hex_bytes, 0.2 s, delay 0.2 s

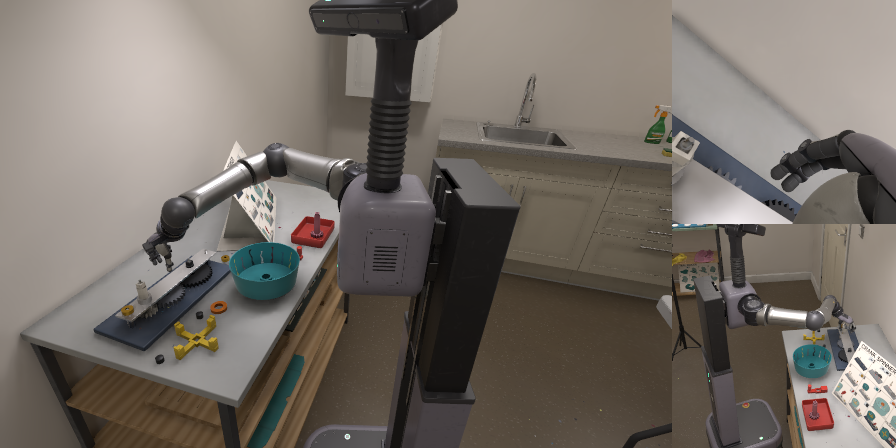R -434 560 797, 0 100 0, -81 0 58, 42, tips 13 12 104, 20 66 105, 5 67 105, -8 34 55. Base. Camera 688, 2 47 88, 100 -3 0

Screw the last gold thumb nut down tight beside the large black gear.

5C084684A8017FA76B79C800800800800800800800800800800800800800800800
